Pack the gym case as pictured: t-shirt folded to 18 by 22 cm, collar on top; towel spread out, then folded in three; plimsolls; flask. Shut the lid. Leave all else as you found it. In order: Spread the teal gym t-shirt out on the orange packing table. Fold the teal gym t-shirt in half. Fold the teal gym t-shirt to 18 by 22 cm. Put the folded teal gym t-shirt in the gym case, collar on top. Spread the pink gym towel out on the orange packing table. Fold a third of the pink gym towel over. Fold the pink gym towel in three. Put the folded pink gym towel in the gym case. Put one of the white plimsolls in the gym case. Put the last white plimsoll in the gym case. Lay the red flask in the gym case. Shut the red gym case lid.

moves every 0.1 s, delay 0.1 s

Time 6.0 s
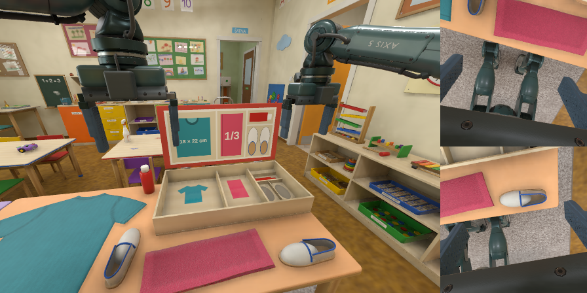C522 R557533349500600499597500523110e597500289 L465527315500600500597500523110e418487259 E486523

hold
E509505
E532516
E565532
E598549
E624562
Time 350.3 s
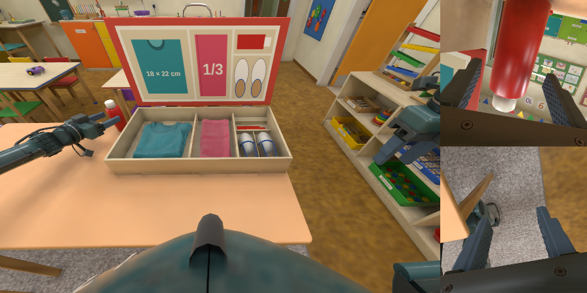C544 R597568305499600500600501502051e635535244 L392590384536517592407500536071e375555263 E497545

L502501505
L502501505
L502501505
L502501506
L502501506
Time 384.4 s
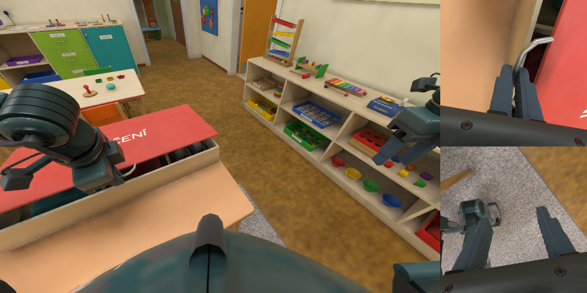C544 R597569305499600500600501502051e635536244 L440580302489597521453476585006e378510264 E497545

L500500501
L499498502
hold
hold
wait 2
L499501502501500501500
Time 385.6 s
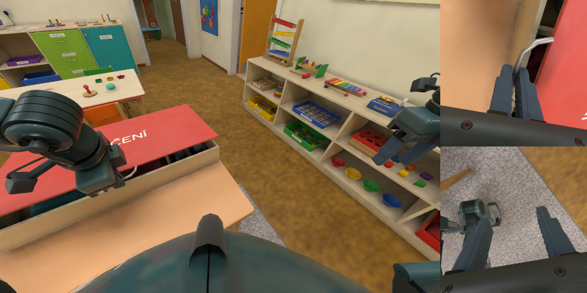C544 R597569305499600500600501502051e635536244 L440582302489597521453476585006e378511265 E497545

L499507500499500500500
L499507500499500500500
L499507500
L499507500499500500500
hold
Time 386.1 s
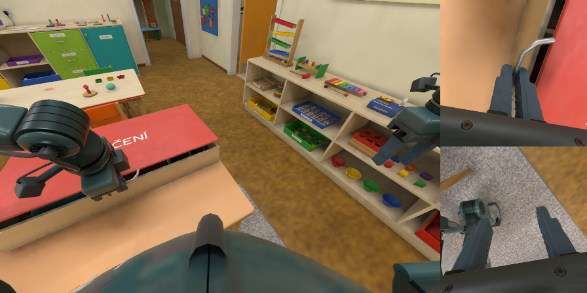C544 R597569305499600500600501502051e635536244 L441586302489598519453478586006e379512266 E497545

L499502501
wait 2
L499500501500500500500
L499501500
L499502500499499499500
L499503500
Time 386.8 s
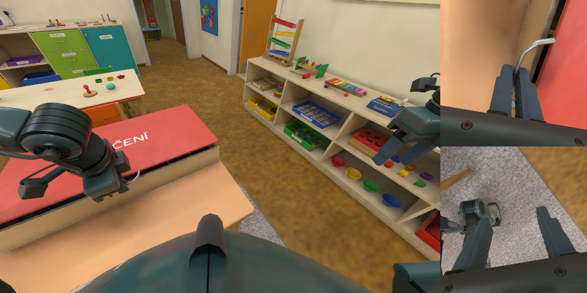C544 R597569305499600500600501502051e635536243 L441587302490598518453479586006e379513266 E497545

L499503500
L499503500500500500500
L499503500
L499503500499500500500
L499503500
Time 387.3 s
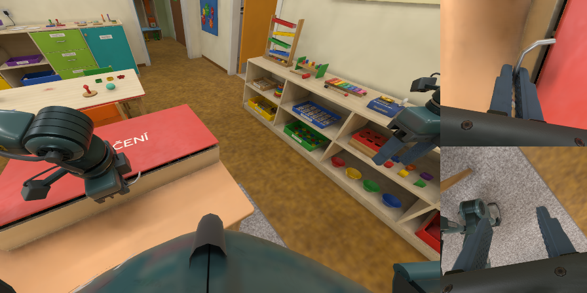C544 R597569305499600500600501502051e635536244 L441589301491598517453480586006e378514267 E497545

L499503500e498507501
L499503500e497510501
L499503500499500499500
L499503500
L499503500
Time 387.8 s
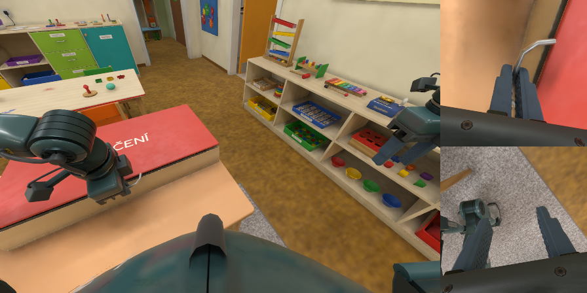C544 R597569305499600500600501502051e635535243 L441591301491598516453482586006e378517267 E497545

L499503500
L499503500
L499503500
L499503500
L499503500
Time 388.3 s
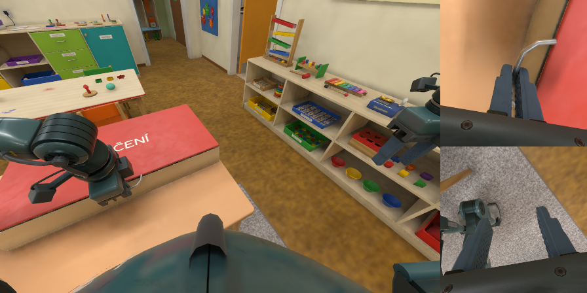C544 R597569305499600500600501502051e635535243 L441592301492598516453482586006e378518267 E497545

L499503500
L499503501
hold
hold
L500500500
hold
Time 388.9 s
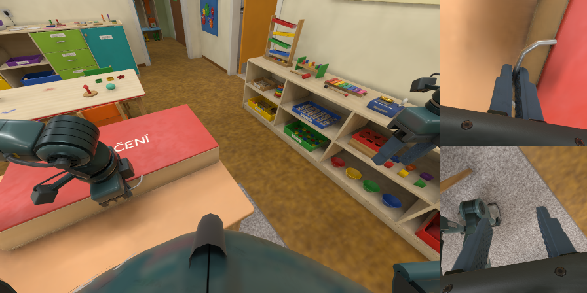C544 R597569305499600500600501502051e635536244 L441593301492598516453482586006e378518268 E497545

hold
hold
L500500501500500500510
L500500501500500500509
hold
hold
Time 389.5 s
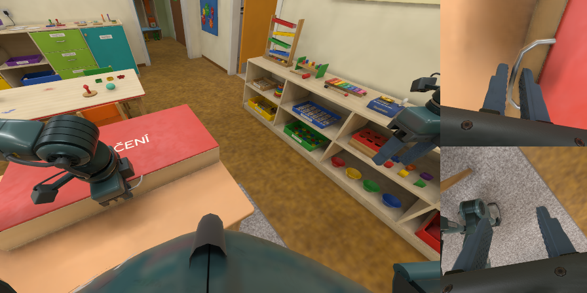C544 R597569305499600500600501502051e635536243 L441593302492598516453482586015e378518268 E497545

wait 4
L500500499
L499499499
L499497499
L500495499
L501494499
L501493499
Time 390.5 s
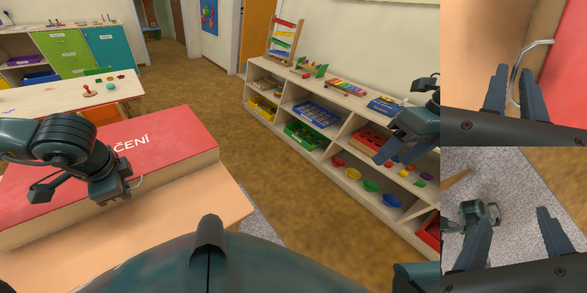C544 R597569305499600500600501502051e635535243 L441592301492598516452482586015e377518267 E497545

L501491498
L501489498
L501487498
L501485498499500500507
L500483498
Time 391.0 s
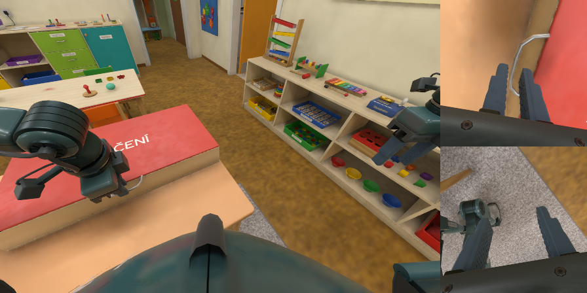C544 R597569305499600500600501502051e635535243 L441586300492598516453482586015e377516266 E497545

L498481497499499500511
L496479495
L494478494499500500508
L492477493e493496483
L490476493499500499508e494497481
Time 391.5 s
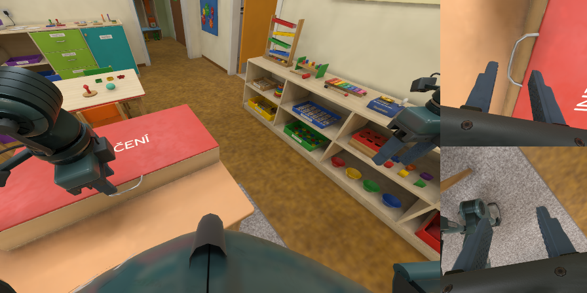C544 R597569305499600500600501502051e635535243 L439575298492599514452484586036e376514261 E497545

L489476491498500499500
L488477490498500499509
L488477490
L488478490499500500509
L488480489
